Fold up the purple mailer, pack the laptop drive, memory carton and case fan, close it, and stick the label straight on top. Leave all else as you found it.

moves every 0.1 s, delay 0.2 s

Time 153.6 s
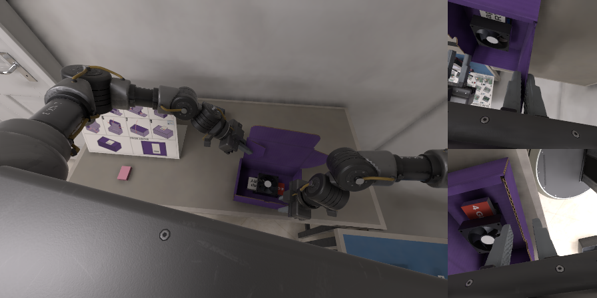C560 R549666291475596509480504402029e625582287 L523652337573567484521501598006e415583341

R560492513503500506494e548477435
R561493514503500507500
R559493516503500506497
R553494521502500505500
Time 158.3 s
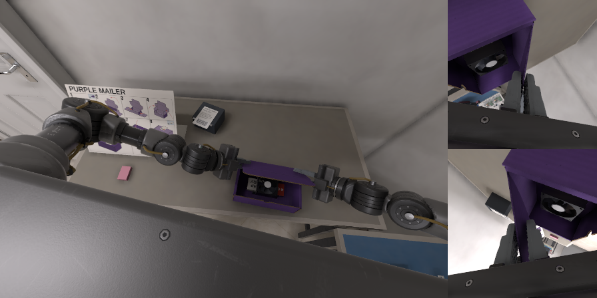C560 R560657317436553556484562423021e647587244 L521656325579558520527438574006e405599331

hold
R502500500500500501503
R512498496
R524495492500500500507
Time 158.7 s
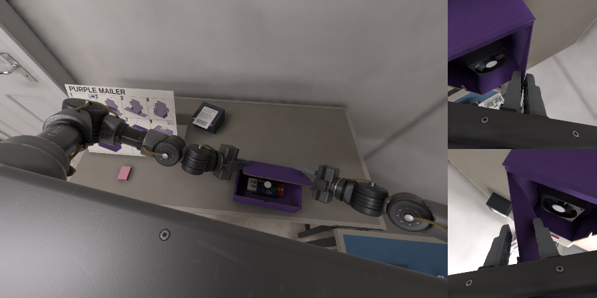C560 R561657317436552556484562423036e647587244 L521656325579558520527438574006e405599330

R535489487498501499500
R536483486494502497516
R525472491483504493500
R509461497473506488517
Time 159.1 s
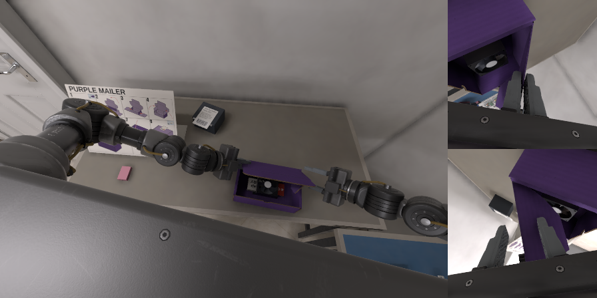C560 R570654313436554556483561422049e650583238 L521656325579558520527438574006e405599330

R500453501467508484500e500456550
R498452501466509482513e490453571
R496456501468509482500e481452580
R490462502473508484500e471455581
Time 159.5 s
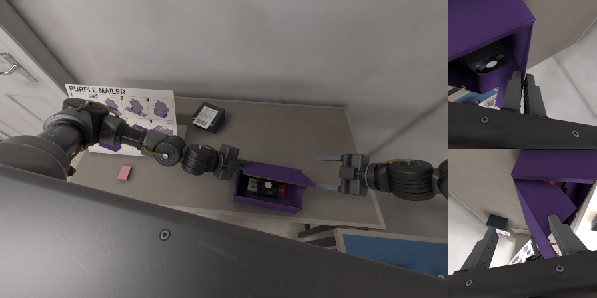C560 R574639312450578538483534408080e653569243 L521656325579558520527438574006e405600330

R474476505482505490500e467469571
R458490508491502495500
R447498509
R445500510
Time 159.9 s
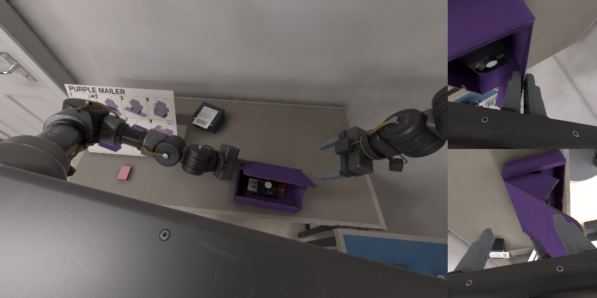C560 R568627313467593515478508403086e645553270 L521656325579558520527438574006e405600330

R444501510
R444501509
R444502508e450499542
R448503506
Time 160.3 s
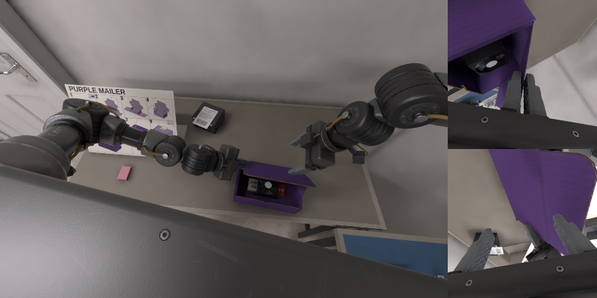C560 R546627317468594514478507403086e629553291 L521656325579558520527438574006e405600330

R465502504
R485501501
hold
hold
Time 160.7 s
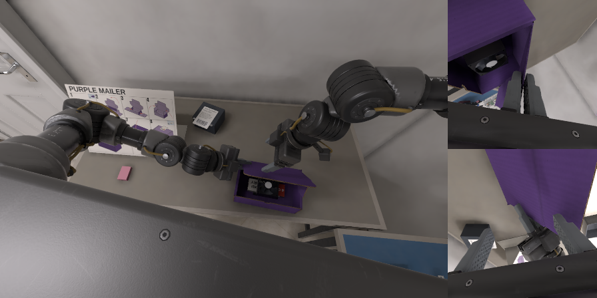C560 R530628319468594514478507403086e613553304 L521656325579557519527438574006e406600330

hold
hold
R501505494
R502510488
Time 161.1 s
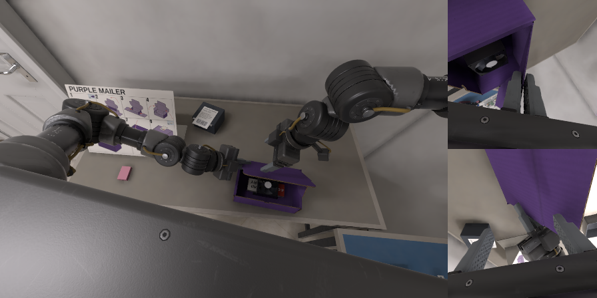C560 R529628319468594514478507403086e612553305 L521656325579558520527438574006e405600330

R501516484502501499500
R499519484504501499500
R497525483505501499500
R498529485505501499500
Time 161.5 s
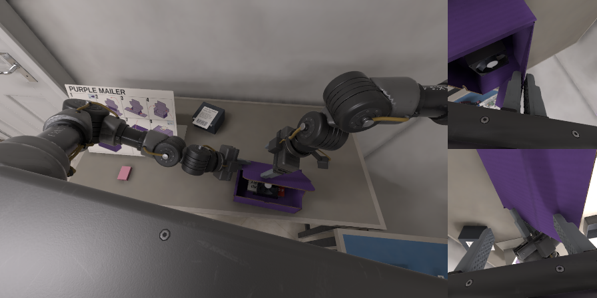C560 R530632315468593516477509403086e612556305 L521657325579558520527438574006e405600330

R500531495505501498500
R502530505505500498500
R504527515
R506523520502500499500 L500498500500501501500
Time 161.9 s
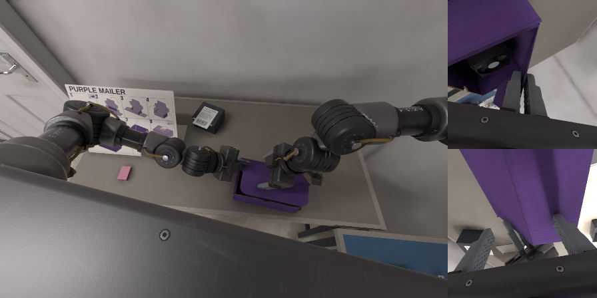C560 R529642311469593522476515404086e610565304 L521657325579557520527437573007e405601329

R504521513503500499500 L500501497506501499500
R502521503505501498500 L499505493513501497500
R500522495 L498508489518501496500
R499521493e498518495 L498509488520500496500e498533471
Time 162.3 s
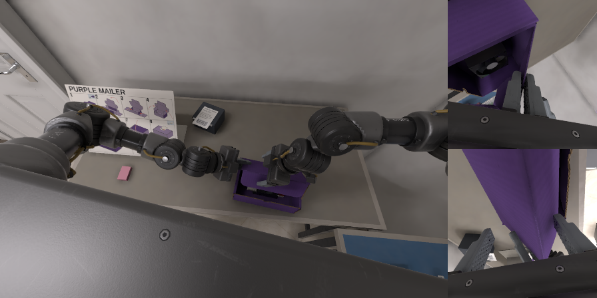C560 R530650316470592524476517404086e612573301 L521657325580555523526433570006e405601329

R499521494e500517494 L498510490520500497500e500531472
R499520495 L499511491519500497500
R499520495 L499511493517501497500
R499517495 L499510494515501498500
